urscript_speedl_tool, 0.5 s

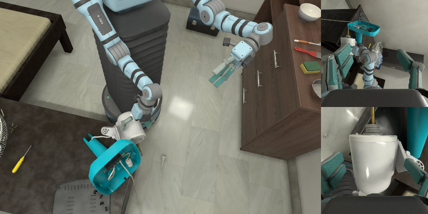R -47 874 362, -31 91 -27, -83 -40 -39, 119. L 247 567 438, -71 38 -59, -28 -92 -26, 94. Camera 966, 7 88 48, 100 -9 0

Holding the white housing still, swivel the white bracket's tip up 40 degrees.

speedl(in_tool([-0.011, -0.008, 0.047, -0.23, -0.04, -0.03]), a=5) # right
rq_move(3) # right
speedl(in_tool([0.000, 0.000, 0.000, 0.00, 0.00, 0.00]), a=5) # left
rq_move(55) # left
